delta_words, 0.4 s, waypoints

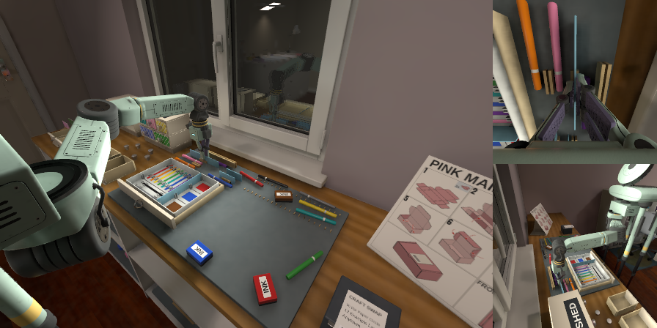R -193 515 882, 0 100 1, 61 0 79, 2. Base. Camera 563, 0 54 84, 100 0 0

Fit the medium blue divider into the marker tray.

R left 2 up 23 near 3 tipaway 0 close 2 B500500500
